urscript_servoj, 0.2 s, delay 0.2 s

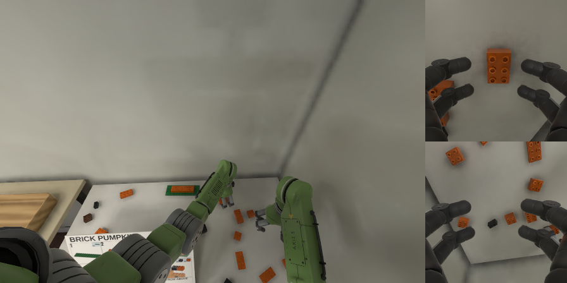R joints -3 -48 84 75 124 142 37, 381 -183 939, 0 0 -100, 0 100 0, 55, tips 18 -35 135, 18 35 135, -18 35 135, -18 -35 135. L joints -22 30 7 49 147 103 14, 558 9 775, 0 1 -100, 91 42 0, 55, tips 18 35 135, 18 -36 135, -18 -36 135, -18 35 135. Torso joints 762. Base. Camera 115 10 1613, 72 9 -69, 13 -99 0
servoj([-0.0490, -0.8463, 1.4596, 1.3106, 2.1693, 2.4845, 0.6474]) # right
rq_move(145) # right
set_thumb([0.018, -0.035, 0.135]) # right
set_index([0.018, 0.035, 0.135]) # right
set_middle([-0.018, 0.035, 0.135]) # right
set_ring([-0.018, -0.035, 0.135]) # right
servoj([-0.3773, 0.5151, 0.1221, 0.8530, 2.5735, 1.8027, 0.2496]) # left
rq_move(144) # left
set_thumb([0.018, 0.035, 0.135]) # left
set_index([0.018, -0.036, 0.135]) # left
set_middle([-0.018, -0.036, 0.135]) # left
set_ring([-0.018, 0.035, 0.135]) # left
set_torso([0.762])
set_base([0.000, 0.000, 0.0000])

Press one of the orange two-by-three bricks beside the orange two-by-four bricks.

rq_move(144) # right
set_index([0.018, 0.036, 0.136]) # right
set_middle([-0.018, 0.036, 0.136]) # right
set_ring([-0.018, -0.036, 0.136]) # right
servoj([-0.3626, 0.5617, 0.0576, 0.7849, 2.6327, 1.6761, 0.3075]) # left
rq_move(169) # left
set_thumb([0.018, 0.028, 0.133]) # left
set_index([0.018, -0.025, 0.130]) # left
set_middle([-0.018, -0.025, 0.130]) # left
set_ring([-0.018, 0.025, 0.130]) # left
set_base([0.000, 0.000, -0.0001])
